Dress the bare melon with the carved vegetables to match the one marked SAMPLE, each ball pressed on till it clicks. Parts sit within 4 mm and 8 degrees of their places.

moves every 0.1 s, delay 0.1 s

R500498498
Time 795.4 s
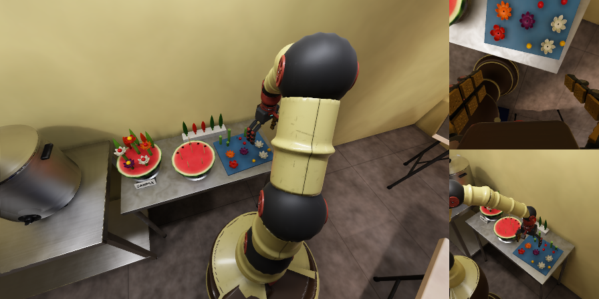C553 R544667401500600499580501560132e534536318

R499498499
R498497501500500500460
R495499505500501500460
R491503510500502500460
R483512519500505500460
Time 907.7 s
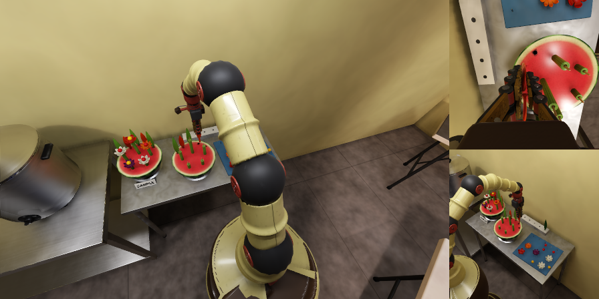C553 R463688427500600500531500405007e499561346

hold
R496501498501500500500
R492504497
R493507496
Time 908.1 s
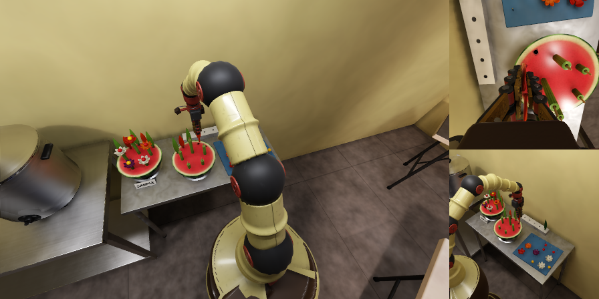C553 R461689427500600500531500405007e497562346

R497507497
R500507498
R501508499
R501511499
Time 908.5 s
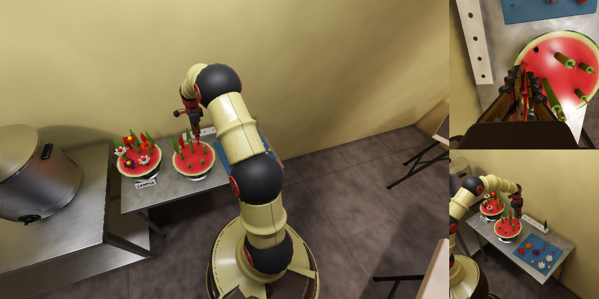C553 R461694426500600500531500405007e497564347

R500514499
R500513499
R500509499
hold
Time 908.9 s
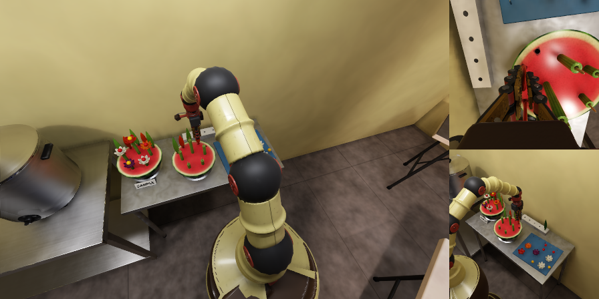C553 R461698426501600500531500405007e496566349

hold
hold
R501499499500500500510
R501499499500500500506
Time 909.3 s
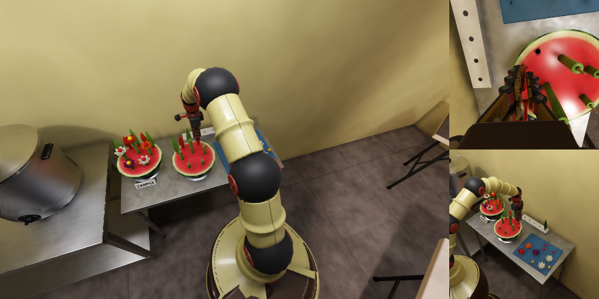C553 R461698427500600500531500405007e496567349

hold
hold
hold
hold
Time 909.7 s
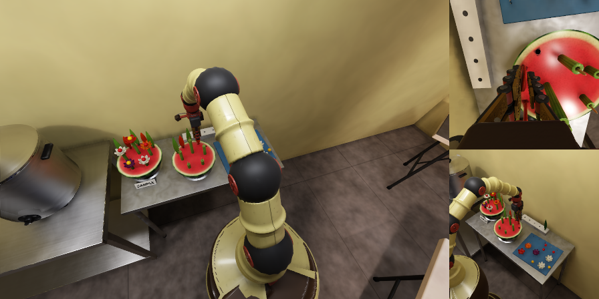C553 R461699426500600500531500405013e496567349

R500498499500500500511
hold
hold
hold
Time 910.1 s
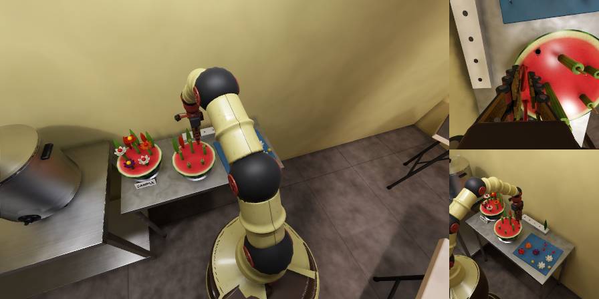C553 R461699427500600500531500405021e496567349

hold
hold
hold
hold
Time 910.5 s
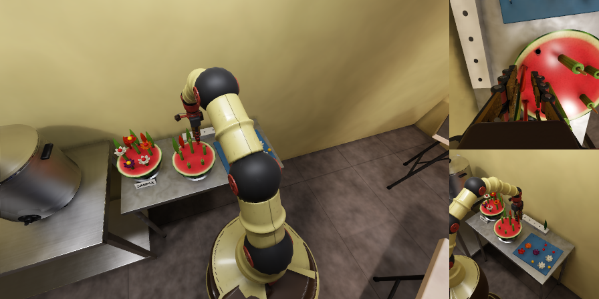C553 R461699427500600500531500405024e496567349

R501496498
R501492498
R500484499
R500475500
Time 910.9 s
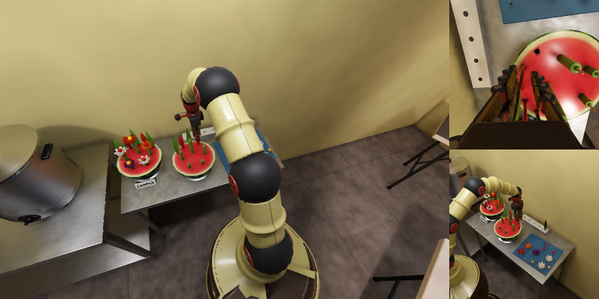C553 R461696426500600500531500405024e496565348

R500467499
R502464500
R508472510
R516485521
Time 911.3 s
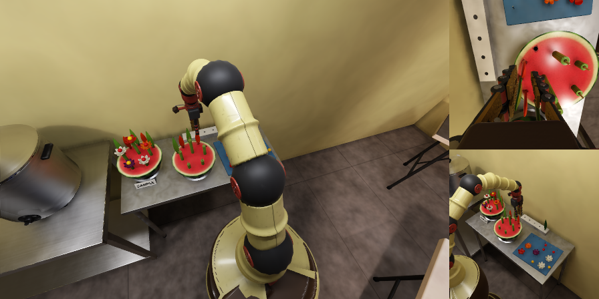C553 R463682430500600501531500405024e499560346

R524495533
R531498542
R534500545
R534501545
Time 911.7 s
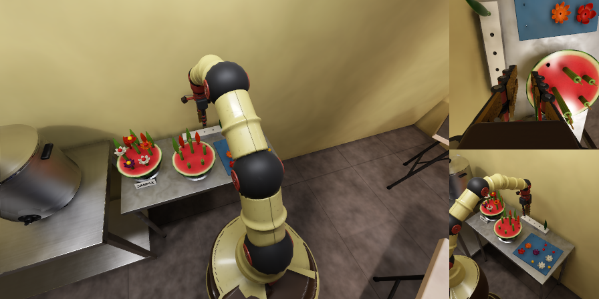C553 R474682445500600500531499405024e503567354

R533503543
R532505543
R531508542
R529510539
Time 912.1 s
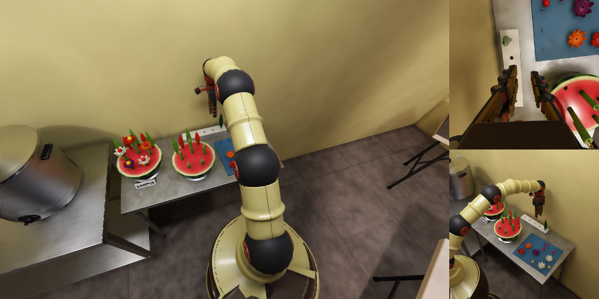C553 R487685464500600499531499405024e509581367

R522510529
R513507517
R506503507
R502499501
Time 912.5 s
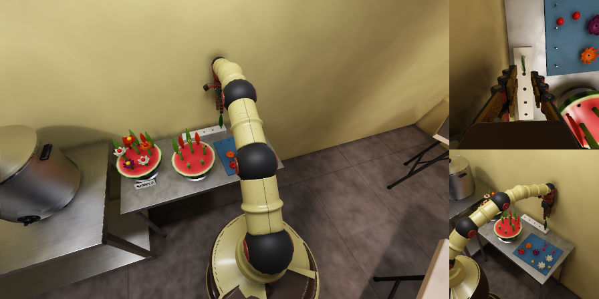C553 R494689473500600499531499405024e512591372

R501498499
hold
hold
hold
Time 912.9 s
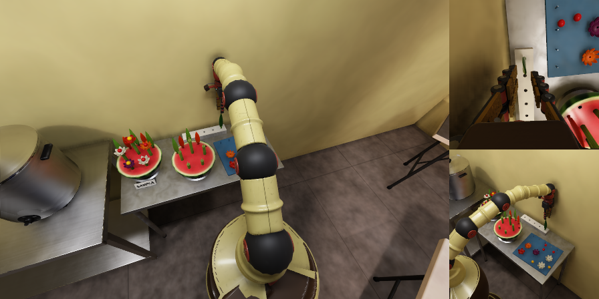C553 R494689473500600500531500405024e512591373

R499498498
hold
R499497497
R498497497
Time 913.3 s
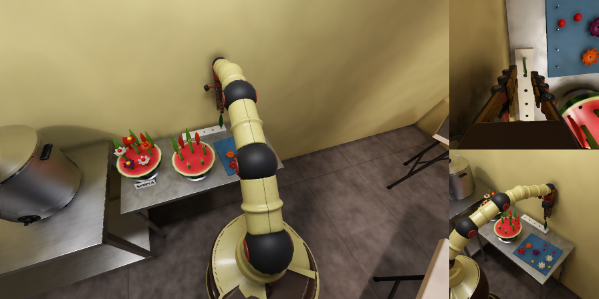C553 R494689473500600500531500405024e512591373

hold
hold
hold
R500503497
R500510497
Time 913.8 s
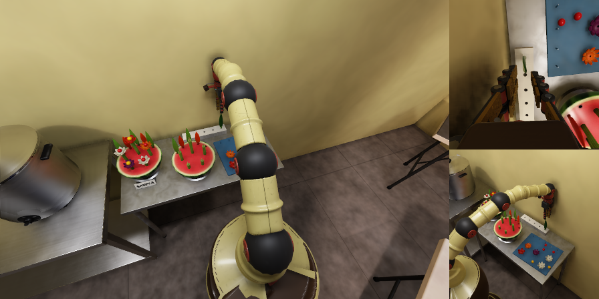C553 R494689473500600500531500405024e512591373

R499518497
R499524498
R500526498
R500525498
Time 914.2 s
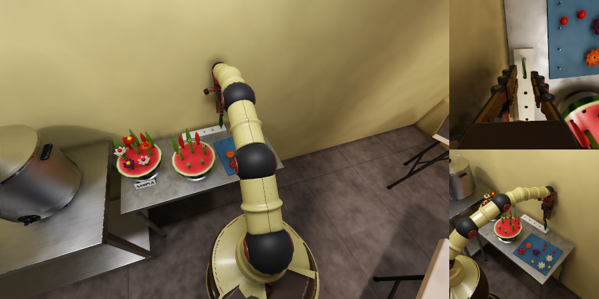C553 R493700473500600500531500405024e511596375

R500519498
R500515497
R500510498
R500507498
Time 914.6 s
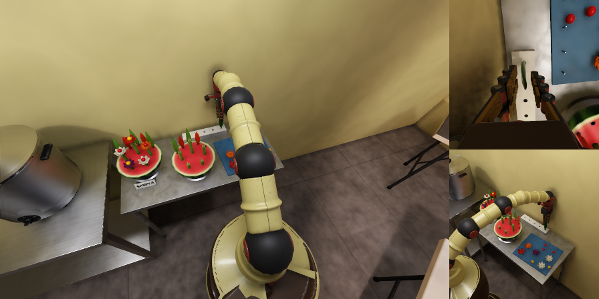C553 R493707473500600500531500405024e511599376

R500503499
hold
R500498498
R500498497500501500476
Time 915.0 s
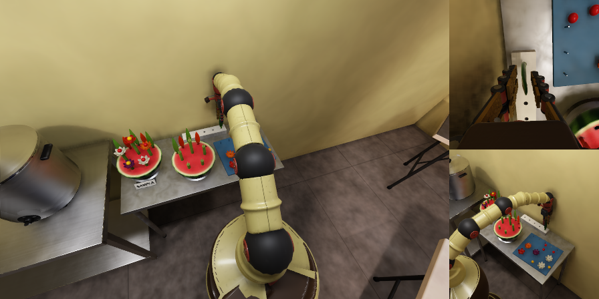C553 R494709473500600500531500405024e511600376

hold
R500498498500500500500
hold
hold
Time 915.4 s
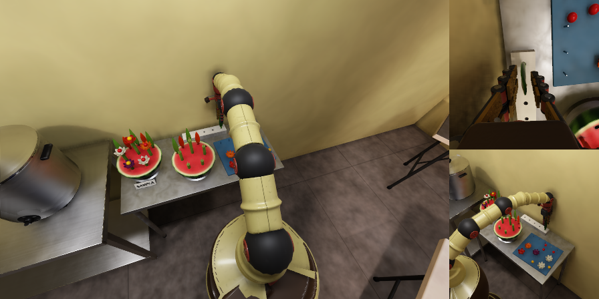C553 R494709473500600500530500405019e511600376

hold
hold
hold
hold
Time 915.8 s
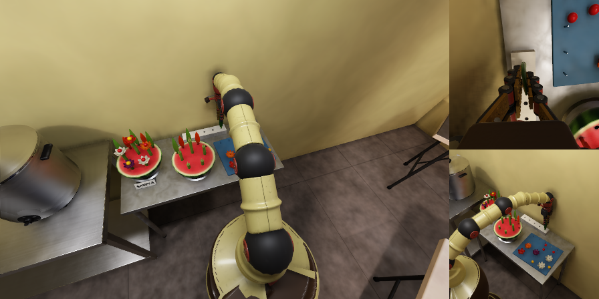C553 R494709473500600500530500405007e511600376

hold
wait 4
R501497499
hold
R501498498
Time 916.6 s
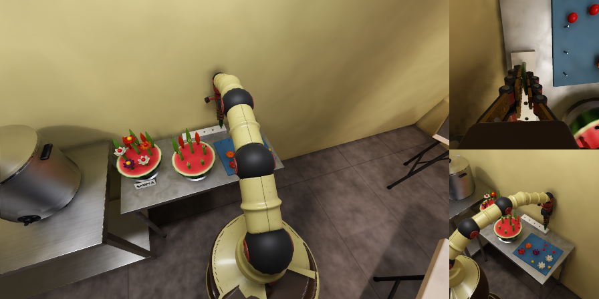C553 R494708473500600500530500405006e511601376

hold
hold
R500496498
R500492498
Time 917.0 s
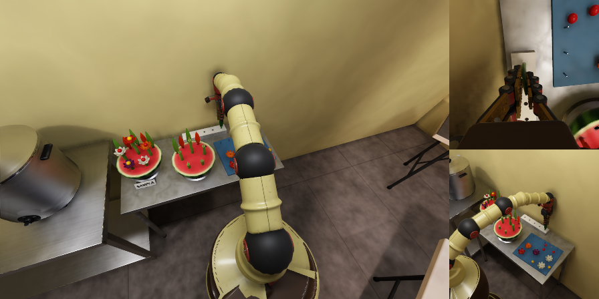C553 R494709473500600500530500405006e511600376

R500484498
R499475497500499500500
R498470494500496500500
R496470490500490500500
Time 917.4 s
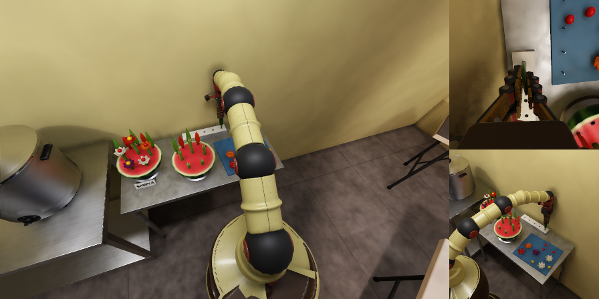C553 R494702472500600500531500405006e511595374

R494475485500479500500
R492479482500469500500
R491481480500464499500
R491481479499463499500
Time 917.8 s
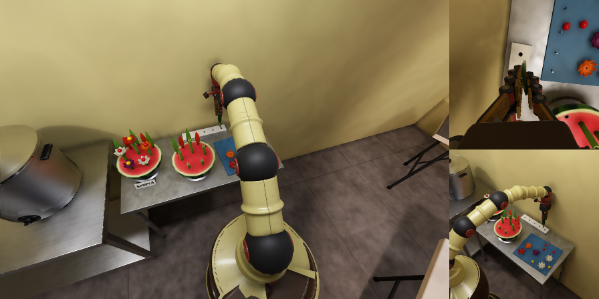C553 R491692467500600501562501422006e510584368

R490482478499463500500
R490483478499462500500
R491483478500462500500
R491485477500463500500
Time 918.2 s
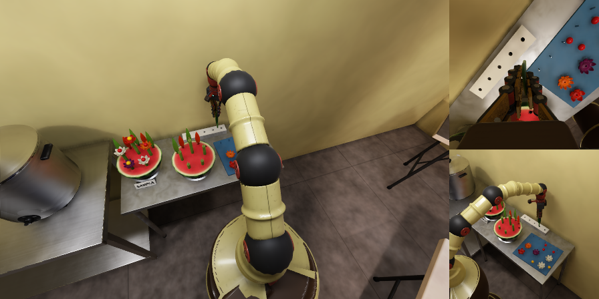C553 R487685458500600500594500467006e509574362

R490485477500463500500
R489485477499463499500
R489486477499463499500
R490487477499463500500
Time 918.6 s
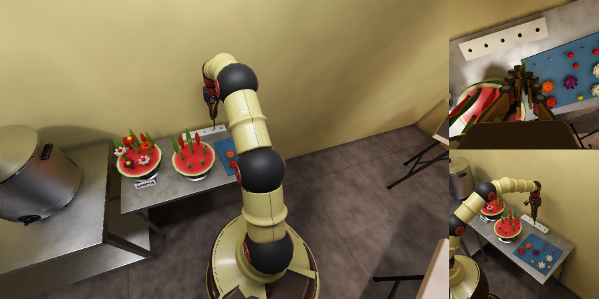C553 R483680449500600500598500521006e507566355

R490487476500463500500
R490488476500463500500
R489489475500462500500
R489490475499462500500
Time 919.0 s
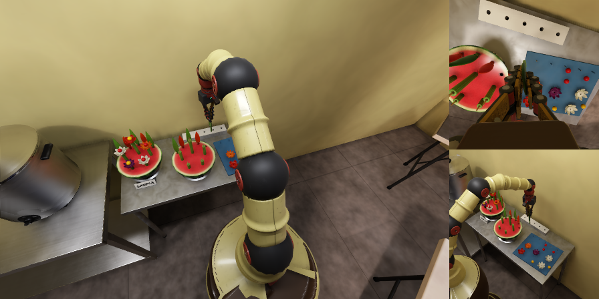C553 R478675439500600501567500575006e507559348

R489491475500463499500
R489494475500463499500
R488497475500463500500
R489501475499463500500
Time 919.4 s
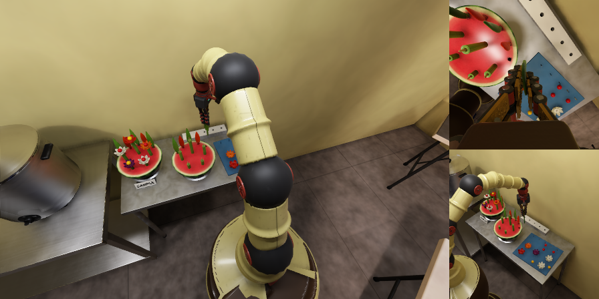C553 R473673428500600501517499599006e505554341

R491506478499463500500
R492512481500466500500
R495515487500478500500
R498515492500491500500
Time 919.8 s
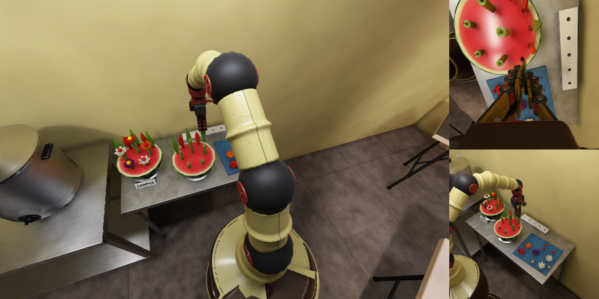C553 R470678421500600500472500596006e503553338

R499511496
R500505499
hold
hold
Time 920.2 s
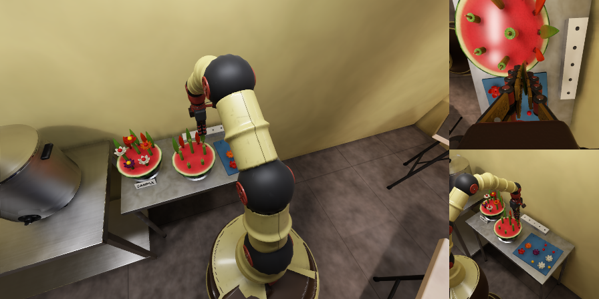C553 R469682420500600500470500595006e503554339

hold
hold
hold
hold
hold
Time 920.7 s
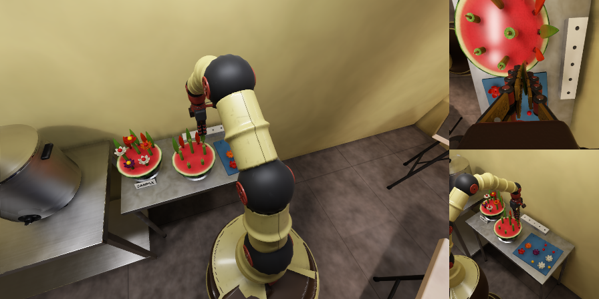C553 R469682420500600500470500595006e503554339

R504501502
R508504504499500500500
R507507503
R504508501
R502509499
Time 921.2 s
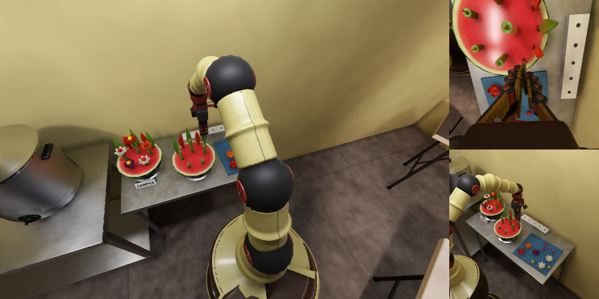C553 R471684422500600499470501595006e503556342

R501508498
R500511498
R500514499
R500512499
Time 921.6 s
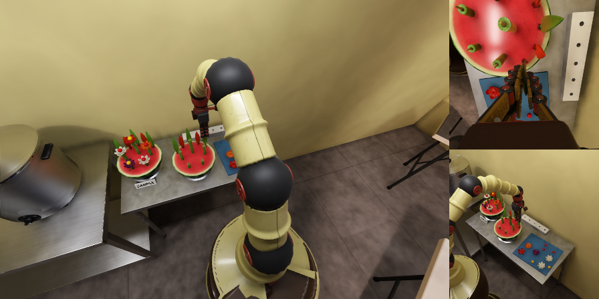C553 R472690422500600499470501595006e503559344

R500508499
Re496503509
hold
hold
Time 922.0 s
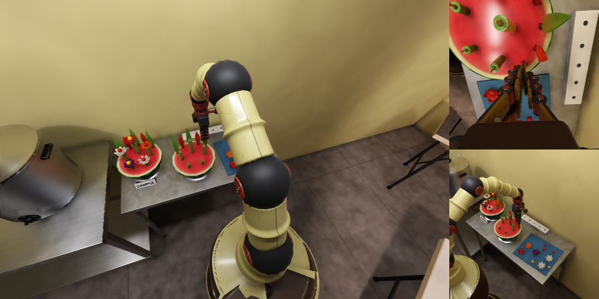C553 R472693422500600499470501595006e502559345

hold
R500499499500500500510
R500499499500500500507
hold
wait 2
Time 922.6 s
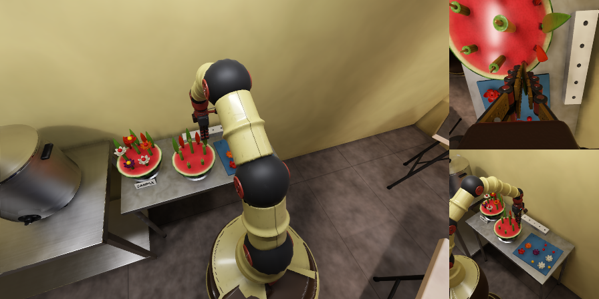C553 R471693422500600499470501595012e502560345

hold
R501498499500500500511
hold
hold
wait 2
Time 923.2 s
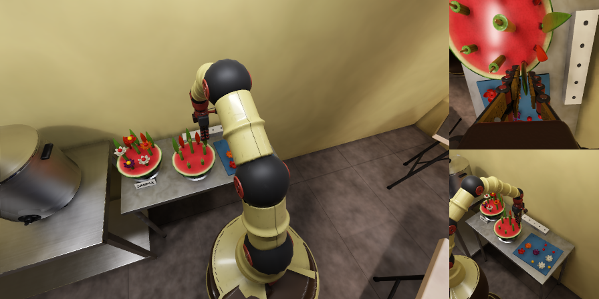C553 R472693422500600498470502595017e502560345

hold
hold
hold
R500496498
R500493498
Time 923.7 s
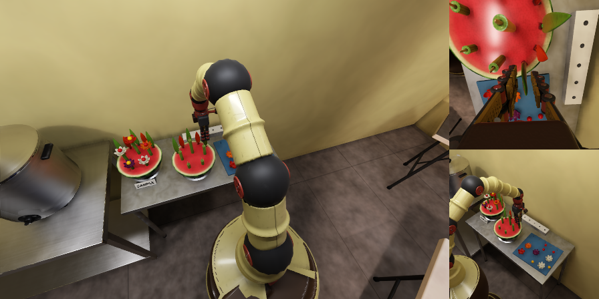C553 R472693422500600498470502595024e502560345

R500485499
R500476499
R500464499
R502459499500500500540
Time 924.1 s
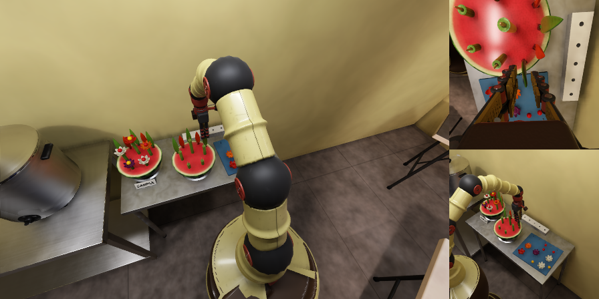C553 R472684422500600499470501595024e503555341

R506466500500500500540
R512480500499501500540
R523491501499507500540
R533497502500513500540
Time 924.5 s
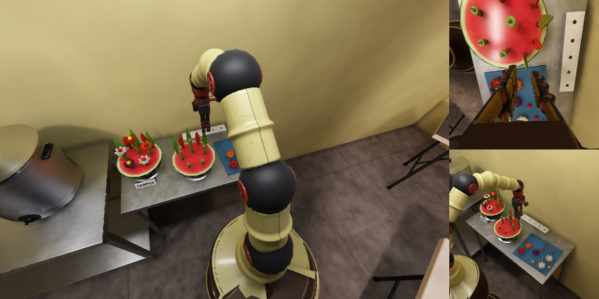C553 R477674423500600498474501597026e507551338

R539502501500516500540
R539504501500518499537
R537506501500518499500
R536509501501518499500
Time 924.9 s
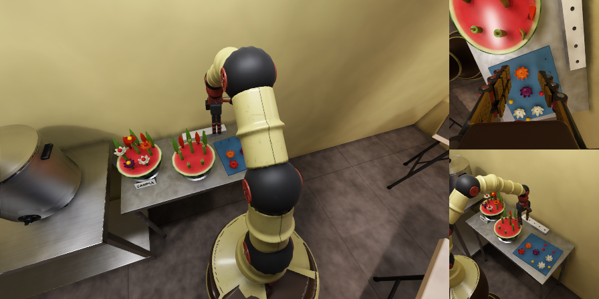C553 R495677424500600498502502600063e514550339

R536512501501518499500
R535513501500518499500
R533516501500518500500
R532518501501518500500
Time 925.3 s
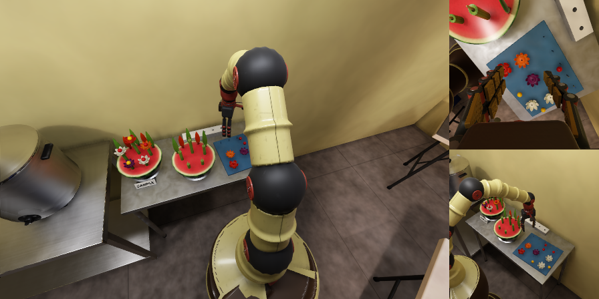C553 R509684425499600499529501596070e520552341

R531520500501518499500
R529522500501518499500
R526525500500518499500
R523528500500518500500
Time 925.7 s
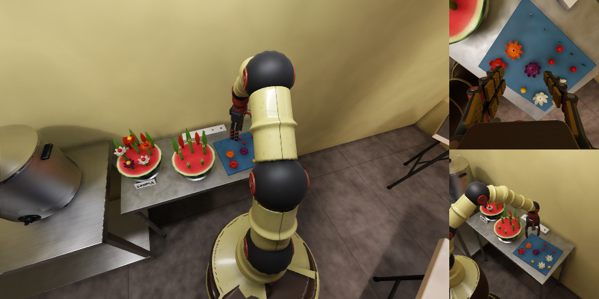C553 R521695426500600499554501584070e525556346

R521530500501518500500
R518531499501518499500
R515532499501518499500
R511534499501518500500
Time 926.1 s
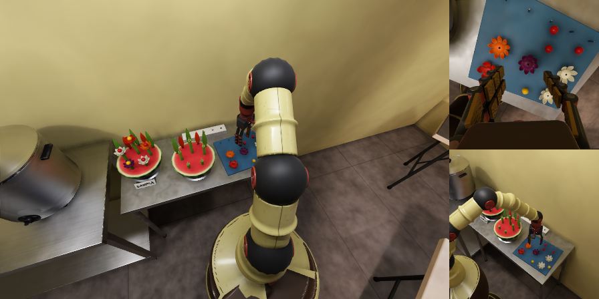C553 R528707426500600499572501569070e528564352

R508535499501517500500
R506534499501515500500
R504527498501509500500
R501518498
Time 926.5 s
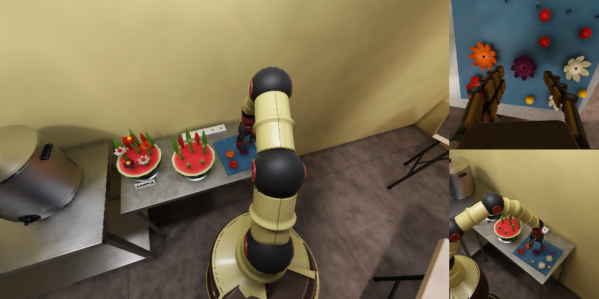C553 R531722426500600500585501552070e530573358

R500509499
R500504499
hold
hold
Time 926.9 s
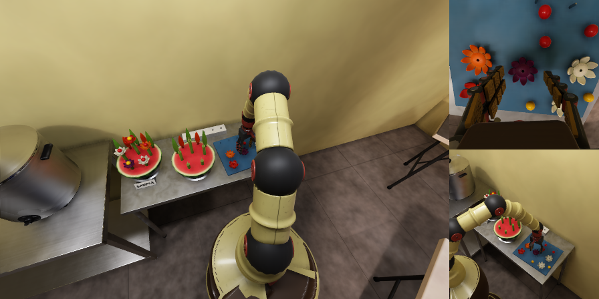C553 R531726426500600500585500552070e530575360

hold
R499503499
R498507499
R499511499
R500510499
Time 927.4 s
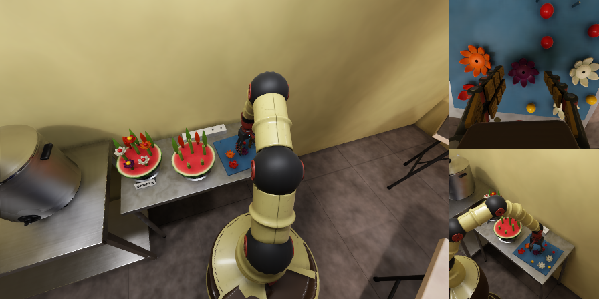C553 R530729427500600500585500552070e530577361

R500509498
R500506499
hold
R500499498
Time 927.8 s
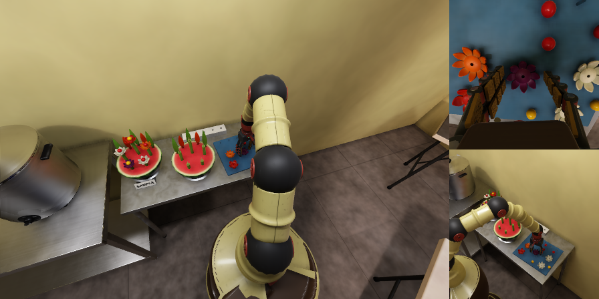C553 R531732427500600500585500552070e530580362

R499498498500501500484
hold
hold
hold
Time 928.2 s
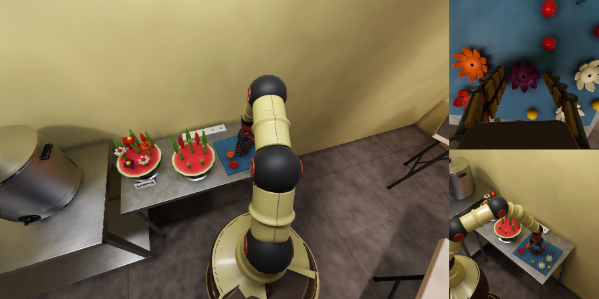C553 R530732426500600500586500552070e530580362

hold
hold
hold
hold
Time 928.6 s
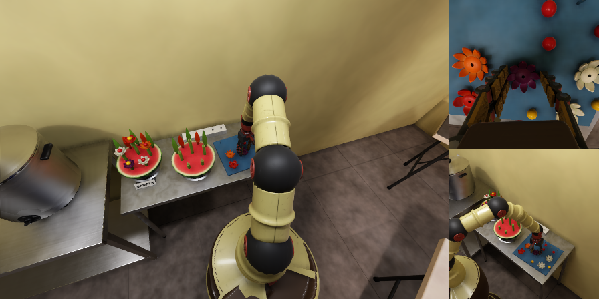C553 R530732426500600500586500552055e530580362

hold
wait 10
R500497499
R500493499
R500485498
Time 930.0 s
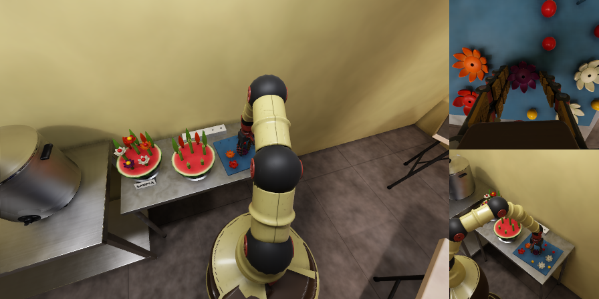C553 R530731426500600500586500552054e530579362

R498476497
R490464495500501500500
R482455492500502500500
R475454488500503500500
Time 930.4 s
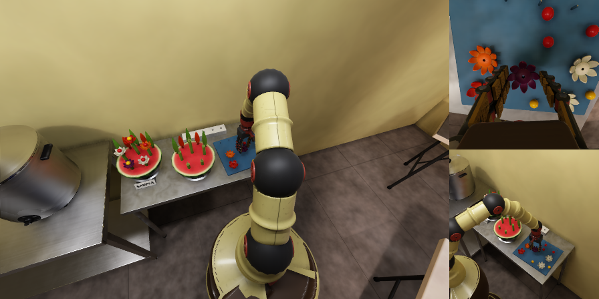C553 R525716424500600501587500550054e528569355

R470457486499503500500
R466460485499503500500
R463462485499504500500
R462465483499504500500
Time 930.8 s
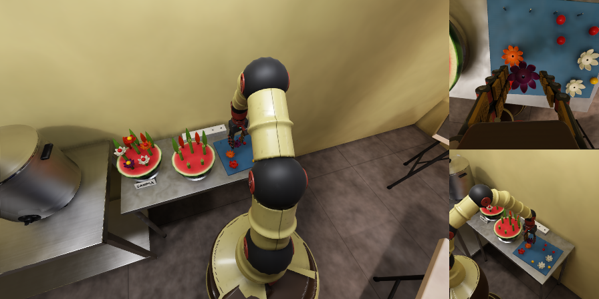C553 R513701419500600500589500546054e521557345

R461467482500503500500
R459468481500503501500
R458470480499503501500
R457472481499504501500
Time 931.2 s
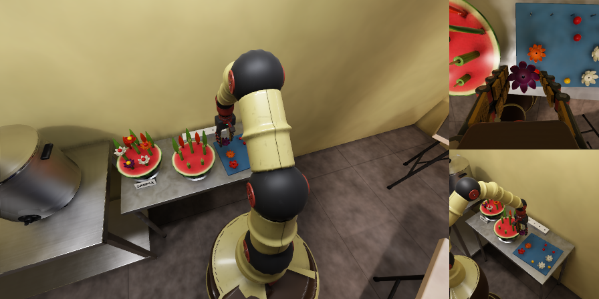C553 R496688412500600501591499542054e515549335

R456475481499504501500
R455477480499503500500
R454479479499503500500
R453483479500504501500
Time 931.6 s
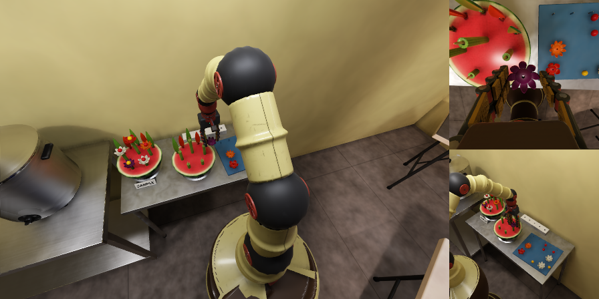C553 R475678402501600500593499536054e508545327

R453488479500504501500
R453495479500503501500
R455504480499503501500
R463518483499503501500
